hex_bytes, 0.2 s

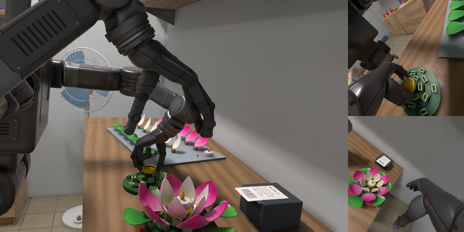R -4 123 494, 0 100 0, 97 0 25, 96, tips 15 -12 123, 21 106 124, 4 106 125, -13 107 122, -28 104 102. L -54 362 937, 0 100 0, 96 0 -28, 38, tips 16 -19 124, 24 -72 125, 6 -71 125, -10 -42 56, -22 -42 51. Base. Camera 425, 1 21 98, 100 -6 0

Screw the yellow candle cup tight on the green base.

8008008008008008000008008008008008008008008008008008008008008008007FB8027F3807801B85C2C800800800800800800800800800800800800800800800800800800
